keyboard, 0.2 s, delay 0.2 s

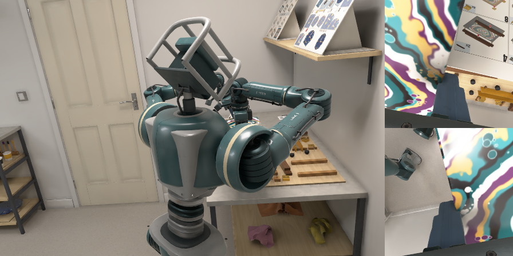R 148 454 1123, 0 100 0, 6 0 100, 0. L 159 455 1380, 35 94 -1, 5 -1 100, 0. Base. Camera 770, -3 33 94, 99 11 0

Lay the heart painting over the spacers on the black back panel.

B -7 5 0.0
